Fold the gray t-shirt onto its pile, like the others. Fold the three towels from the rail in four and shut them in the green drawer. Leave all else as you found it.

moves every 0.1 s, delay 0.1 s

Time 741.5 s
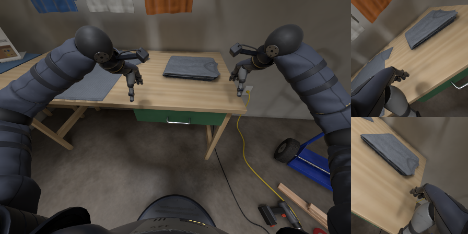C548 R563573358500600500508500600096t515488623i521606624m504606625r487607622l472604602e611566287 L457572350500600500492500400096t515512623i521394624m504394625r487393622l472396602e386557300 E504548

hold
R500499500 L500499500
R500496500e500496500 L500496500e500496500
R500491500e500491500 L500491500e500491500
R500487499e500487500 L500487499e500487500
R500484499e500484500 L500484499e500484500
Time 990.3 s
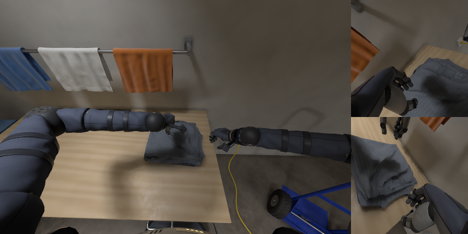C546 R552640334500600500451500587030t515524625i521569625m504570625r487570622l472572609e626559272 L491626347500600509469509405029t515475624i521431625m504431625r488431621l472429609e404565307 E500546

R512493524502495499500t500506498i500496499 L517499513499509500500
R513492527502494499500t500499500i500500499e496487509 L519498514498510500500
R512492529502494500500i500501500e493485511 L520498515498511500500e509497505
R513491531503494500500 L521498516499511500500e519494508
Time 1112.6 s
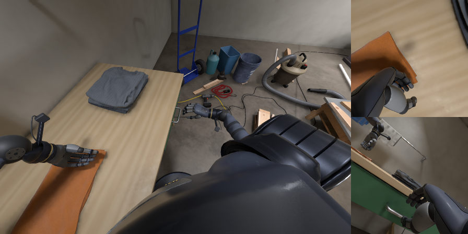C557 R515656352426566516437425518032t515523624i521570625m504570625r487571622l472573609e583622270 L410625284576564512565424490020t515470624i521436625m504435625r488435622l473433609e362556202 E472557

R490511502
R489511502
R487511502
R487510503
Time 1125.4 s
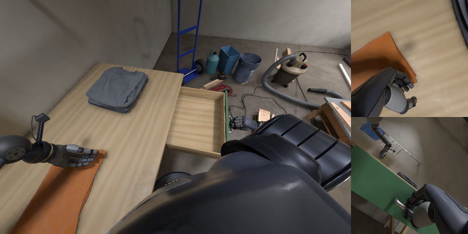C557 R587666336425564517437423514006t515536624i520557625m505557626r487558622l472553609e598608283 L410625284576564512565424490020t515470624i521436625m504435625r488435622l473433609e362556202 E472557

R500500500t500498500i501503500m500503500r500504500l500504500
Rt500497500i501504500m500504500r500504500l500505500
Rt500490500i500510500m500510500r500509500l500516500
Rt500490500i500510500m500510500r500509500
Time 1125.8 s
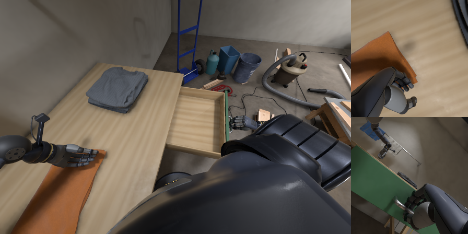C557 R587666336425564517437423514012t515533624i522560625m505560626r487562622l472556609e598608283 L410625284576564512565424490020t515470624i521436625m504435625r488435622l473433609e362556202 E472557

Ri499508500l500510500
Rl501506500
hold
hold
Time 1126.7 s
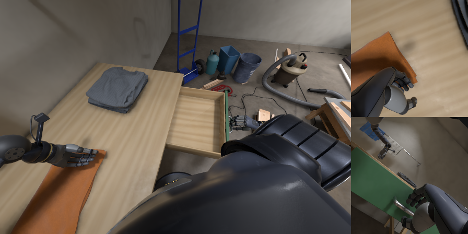C557 R590665335425564517437423514032t515523624i521570625m505570626r487571622l473573609e599607283 L410624284576564512565424490027t515474624i521432625m504432625r488432622l473429609e363556202 E472557

R518485496 L500493500l500489500
R512485497 L500493501501502500500
R506484499500499499500 L500493501502504501500l500497500
R502483499 L499493501503506502500
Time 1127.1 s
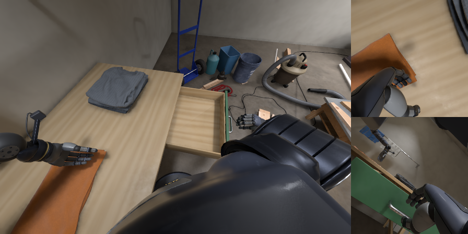C557 R597658333425564517437423514032t515523624i521570625m505570626r487571622l473573609e603604282 L410621284576564511565425488059t515490624i521416625m504416625r488415622l473415609e362555202 E472557

R499482499500499499500 L499492501503508502500
R498481499500499499500 L498492501504510502500
R498479499500499499500 L497491501505511502500
R497478499500499499500 L497491501505511502500
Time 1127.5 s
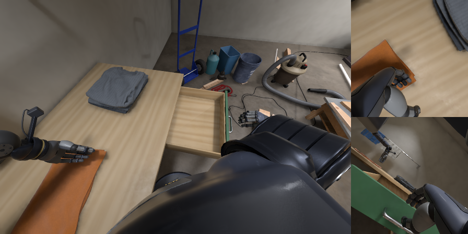C557 R596650333426566515435425513032t515523624i521570625m505570626r487571622l473573609e607602273 L410618285575566505565428476060t515491624i521416625m504416625r488415622l472413610e362554201 E472557

R496478499501499499500e510490483 L496491501504511502500
R496478498501498498500e509489485 L495492502504511503500
R495478498e507491486 L495492502505511503500
R495478499500499499500 L496491502506511502500
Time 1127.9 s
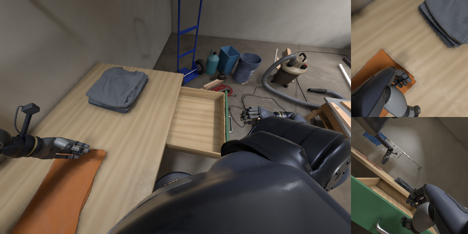C557 R595641333428568514433427510032t515523624i521570625m505570626r487571622l473573609e611598266 L408614285573569497562432460060t515491624i521416625m504416625r488415622l472413610e362553200 E472557

R495479498500499499500 L496491502506512502500
R494480498501498498500 L497493502505512503500
R493482498501498498500 L497494501505512503500
R492484499500498498500 L498494501506513503500
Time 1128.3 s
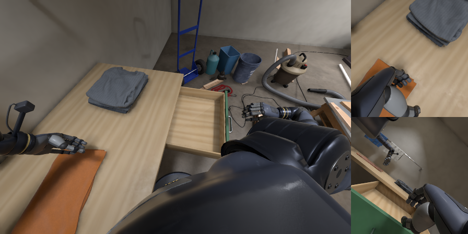C557 R592632332430570513430429508032t515523624i521570625m505570626r487571622l473573609e613595260 L406611286569572490556439444060t515491624i521416625m504416625r488415622l472413610e363552200 E472557

R491485498501497497500 L499495502506513503500
R488486498501496495500 L500495503506513503500
R484487499501495495500e506491496 L501496505506513503500
R480486500501495495500 L502496507506513503500
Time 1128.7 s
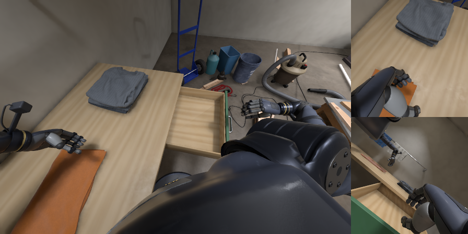C557 R588625331434574510426433504032t515523624i521570625m505570626r487571622l473573609e614592257 L405608287562576483546447429060t515491624i521416625m504416625r488415622l472413610e363552199 E472557

R477486500501495495500 L502495509506513503500
R473487499501495494500 L502495510506514503500e499496511
R470488499501495494500e496506500 L502496511506514503500
R467488500501495495500e495509502 L502496513506514503500
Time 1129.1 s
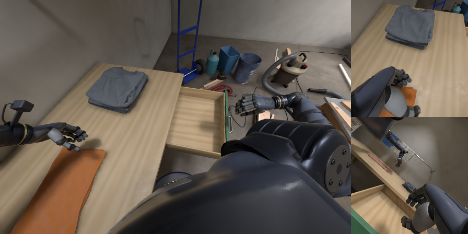C557 R577620331440580506420440497032t515523624i521570625m505570626r487571622l473573609e616589256 L406607290555581478531456416060t515491624i521416625m504416625r488415622l472413610e362552203 E472557

R465488501502495495500 L503496514506514503500
R463488500501495494500 L504496516506513503500
R461489500501495495500 L504497516506513503500
R460490499501495495500e504494514 L504497517506514503500
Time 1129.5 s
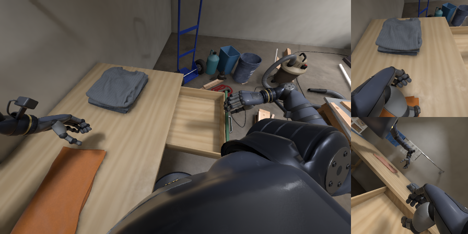C557 R562615331447585503415448490032t515523624i521570625m505570626r487571622l473573609e616590258 L407605297546585475515465408060t515491624i521416625m504416625r488415622l472413610e362552209 E472557

R460491499501495494500e505491518 L505497518506514503500
R459492499501495495500e504491521 L505497518507514503500
R459492499502495495500e503490525 L504497518507514503500
R459493499502495495500e503488529 L504498518506513503500
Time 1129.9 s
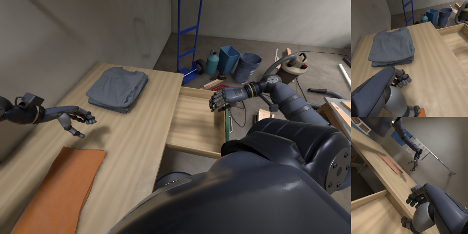C557 R544611331454589500412455483032t515523624i521570625m505570626r487571622l473573609e617587266 L409604304536590474495474403060t515491624i521416625m504416625r488415622l472413610e362552217 E472557

R460494499501495495500e502484533 L505498518506513503500
R461495499501496495500e501480536 L505499518506513503500
R463496498501496495500 L505499517506513503500
R464498497501495495500 L505500516506513503500
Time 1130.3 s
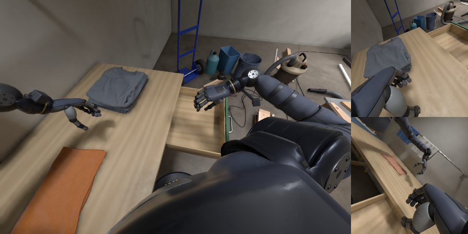C557 R527609330462593499410463475032t515523624i521570625m505570626r487571622l473573609e619580280 L411604312527593476477482404060t515491624i521416625m504416625r488415622l472413610e364553225 E472557

R466498497501495495500e495455546 L505499516506512503500
R470498497501496495500e492441546 L506500514505510502500
R475498497501496496500e486425544 L506501512504508502500
R477499498502497496500e475424542 L507501512503508502500
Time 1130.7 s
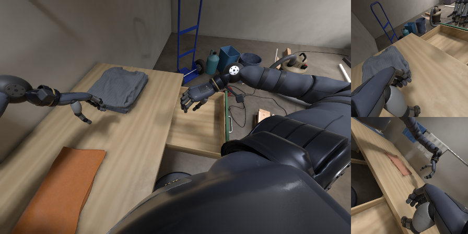C557 R513608328470595497410471468032t515523624i521570625m505570626r487571622l473573609e616560300 L413604319520596479461488409060t515491624i521416625m504416625r488415622l472413610e365554232 E472557

R474500498502497495500 L509500514504509502500
R468500495501496495500 L512501516505511502500
R466499495501495496500 L513501517505511502500
R467499495501495496500 L514501517505510502500
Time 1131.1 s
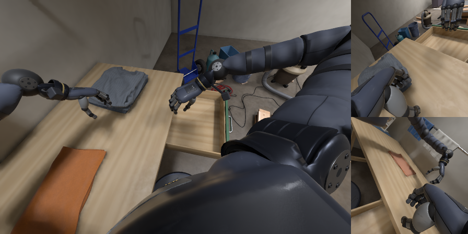C557 R501608327478598498410479462032t515523624i521570625m505570626r487571622l473573609e602532318 L417604326514598483448492415060t515491624i521416625m504416625r488415622l472413610e368556239 E472557

R468499495501496496500 L515502517505510503500
R469499494501496495500 L515502517504510503500e510500520
R470499493501496495500 L515502516504509502500e510499519
R470499493501496496500e462491515 L515502516504509502500
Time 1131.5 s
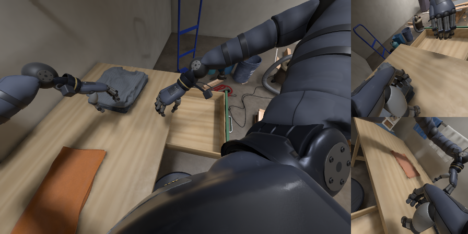C557 R487608324486599498411486456032t515523624i521570625m505570626r487571622l473573609e583522329 L423605333508599488436496423060t515491624i521416625m504416625r488415622l472413610e372557248 E472557

R471499494501496496500e466496513 L516502516504509502500
R472499494501497496500e467497511 L516502516504509502500
R473499494501497497500e468497508 L516502515504508502500
R474500493501496497500e470500507 L515502514504508501500
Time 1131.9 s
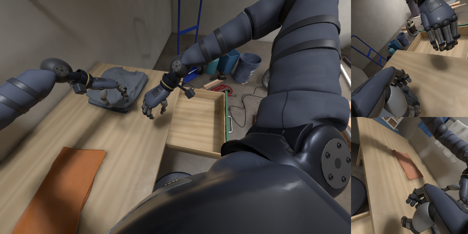C557 R475608321493600498413493451032t515523624i521570625m505570626r487571622l473573609e566519335 L430606341504600493426498432060t515491624i521416625m504416625r488415622l472413610e377558256 E472557

R475500493501496497500e471501506 L514502514504508501500
R476499494501497497500e473504506 L513503514504507502500
R478499494501497497500e478510506 L513503513504506502500
R482499495500498497500e486516507 L512502511503506501500
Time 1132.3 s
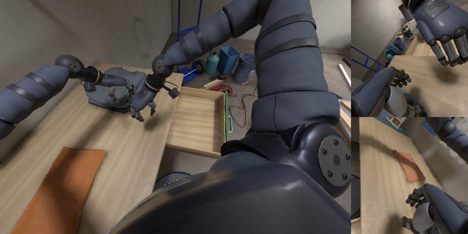C557 R464608319498600499416498446032t515523624i521570625m505570626r487571622l473573609e553519338 L436607347501600498419499441060t515491624i521416625m504416625r488415622l472413610e383559263 E472557

R491499497e496513505 L507500507
hold
hold
L500500499
